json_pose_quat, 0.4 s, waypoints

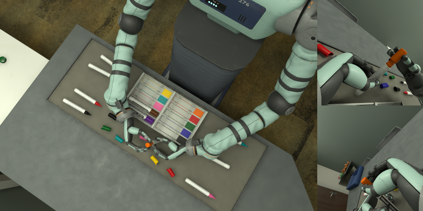R 541 5 957, -11 97 20, 95 16 -28, 12, tips 12 27 104, 17 51 105, 3 51 105. L 517 24 886, -2 -99 -11, -94 -2 34, 11, tips 13 -27 104, 18 -50 106, 3 -51 105. Base. Camera 560 63 1893, -16 -10 -98, -54 84 0
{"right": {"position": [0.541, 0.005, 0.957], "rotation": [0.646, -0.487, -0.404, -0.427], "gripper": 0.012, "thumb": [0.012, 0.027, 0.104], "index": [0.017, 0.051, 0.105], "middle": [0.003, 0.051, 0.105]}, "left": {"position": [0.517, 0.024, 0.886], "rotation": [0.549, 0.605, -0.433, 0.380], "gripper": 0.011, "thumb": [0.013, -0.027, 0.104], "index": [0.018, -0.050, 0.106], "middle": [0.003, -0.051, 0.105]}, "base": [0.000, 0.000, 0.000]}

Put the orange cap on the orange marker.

{"right": {"position": [0.538, 0.006, 0.946], "rotation": [0.646, -0.488, -0.404, -0.426], "gripper": 0.000, "thumb": [0.013, 0.038, 0.101], "index": [0.017, 0.044, 0.102], "middle": [0.003, 0.048, 0.103]}, "left": {"position": [0.517, 0.024, 0.885], "rotation": [0.548, 0.607, -0.433, 0.379], "gripper": 0.000, "thumb": [0.014, -0.040, 0.101], "index": [0.017, -0.040, 0.103], "middle": [0.004, -0.047, 0.104]}, "base": [0.001, 0.000, 0.000]}
